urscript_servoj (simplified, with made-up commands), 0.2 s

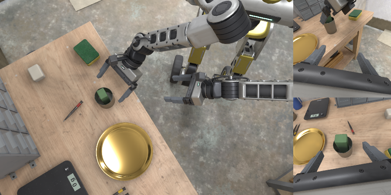R joints 133 -19 136 134 150 40 64, 415 -435 110, 63 -44 -64, -57 -82 0, 110. L joints 113 -1 -122 100 -42 -4 -49, 367 -220 105, 6 -86 -50, -93 13 -33, 89. Torso joints 386. Camera 622 -261 1016, -22 -4 -98, -23 97 1
right: servoj([2.3263, -0.3361, 2.3679, 2.3425, 2.6096, 0.7046, 1.1092])
right: rq_move(0)
left: servoj([1.9655, -0.0114, -2.1306, 1.7504, -0.7354, -0.0661, -0.8555])
left: rq_move(49)
set_torso([0.386])

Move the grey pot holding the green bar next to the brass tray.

right: servoj([2.2654, -0.3125, 2.3656, 2.2978, 2.6414, 0.7177, 1.1055])
left: servoj([1.9663, -0.0117, -2.1303, 1.7500, -0.7354, -0.0643, -0.8560])
